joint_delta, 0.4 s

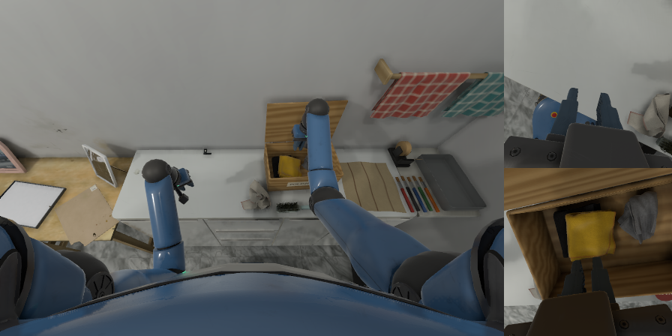R joints 1 33 77 5 -107 -2, 635 -203 206, 7 9 -99, 6 -99 -8, 14. L joints 12 -2 121 8 -104 15, 456 267 180, 29 -7 -96, 38 -91 18, 28. Torso joints 767. Base. Head 0 58. Camera 100 0 882, 53 0 -85, 0 -100 0

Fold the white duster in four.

R492486532490485510500 L412508475463489441505 B500500500
